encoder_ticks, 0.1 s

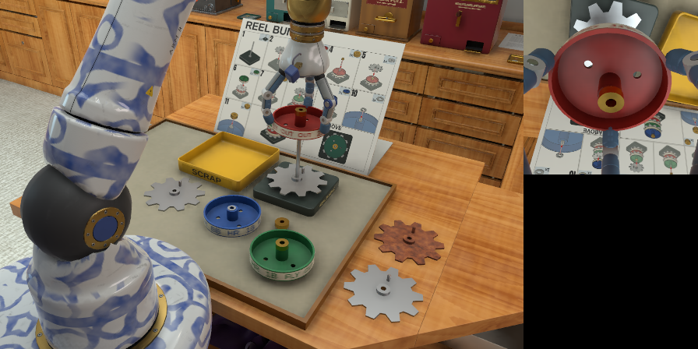R joints 6 28 11 88 -4 64 -73, 560 28 185, 1 3 -100, 20 98 3, 104, tips 0 -61 147, 52 30 147, -52 29 147. Torso joints 564. Base. Camera -165 -411 572, 69 50 -53, 59 -80 1
2111,2371,2174,3045,2000,2775,1223,104,0,-61,147,52,30,147,-52,29,147,564,0,0,2048

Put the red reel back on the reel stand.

2120,2369,2176,3058,2008,2758,1213,89,0,-52,147,38,22,147,-37,22,146,564,0,0,2048
